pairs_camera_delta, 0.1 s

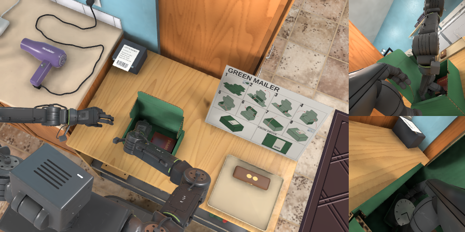R -141 73 1501, -2 36 93, 23 -91 35, 52, tips 12 8 105, 19 71 105, 4 72 105, -9 36 47, -18 36 42. L -266 29 1370, 55 24 80, -83 27 49, 46, tips 12 -10 105, 20 -68 105, 6 -69 106, -8 -34 55, -18 -33 50. Base. Camera 2230, 2 -35 -94

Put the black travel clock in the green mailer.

R: position x=+0 y=+2 z=+4 rotation rx=+0.2 ry=+0.0 rz=-0.1 grip=-15 thumb thumb_x=+4 thumb_y=+41 thumb_z=-12 index index_x=-1 index_y=-24 index_z=-4 middle middle_x=+0 middle_y=-21 middle_z=-5 ring ring_x=+0 ring_y=+0 ring_z=+0 little little_x=+0 little_y=+0 little_z=+0 | L: position x=+0 y=+0 z=+0 rotation rx=+0.1 ry=-0.1 rz=+0.0 thumb thumb_x=+0 thumb_y=+0 thumb_z=+0 index index_x=+0 index_y=+0 index_z=+1 middle middle_x=+0 middle_y=-1 middle_z=+0 ring ring_x=+0 ring_y=+0 ring_z=+0 little little_x=+0 little_y=+0 little_z=+0
